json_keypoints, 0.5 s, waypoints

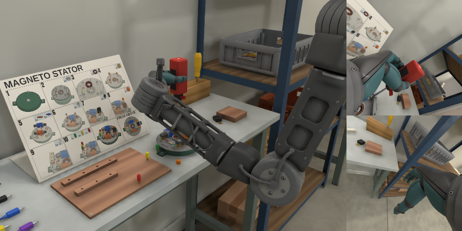R 384 -31 109, 0 0 -100, 100 0 0, 86, tips 15 -4 125, 24 97 125, 6 98 125, -10 40 66. L 468 454 219, 45 -89 -11, -89 -45 8, 36, tips 12 -23 123, 20 -73 126, 4 -75 126, -12 -76 122. Base. Camera -473 733 529, 88 -25 -41, -27 -96 1
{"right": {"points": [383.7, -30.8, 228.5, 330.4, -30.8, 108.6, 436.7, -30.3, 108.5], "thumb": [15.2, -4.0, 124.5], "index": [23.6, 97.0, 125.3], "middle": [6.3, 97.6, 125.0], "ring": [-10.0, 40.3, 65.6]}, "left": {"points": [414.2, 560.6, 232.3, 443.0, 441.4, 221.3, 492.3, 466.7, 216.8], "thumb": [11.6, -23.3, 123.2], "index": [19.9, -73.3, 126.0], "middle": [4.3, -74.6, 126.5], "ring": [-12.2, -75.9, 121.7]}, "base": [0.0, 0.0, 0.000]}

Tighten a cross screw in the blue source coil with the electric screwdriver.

{"right": {"points": [383.9, -30.5, 228.6, 330.7, -30.5, 108.7, 436.8, -30.0, 108.6], "thumb": [15.2, -4.0, 124.4], "index": [24.1, 97.5, 125.3], "middle": [5.7, 97.6, 124.8], "ring": [-10.0, 40.3, 65.9]}, "left": {"points": [414.4, 560.9, 233.0, 449.8, 445.0, 221.4, 485.8, 463.5, 218.1], "thumb": [16.4, -58.4, 110.1], "index": [20.3, -50.8, 119.9], "middle": [4.9, -61.5, 122.5], "ring": [-11.6, -70.2, 120.5]}, "base": [0.0, 0.0, -0.001]}
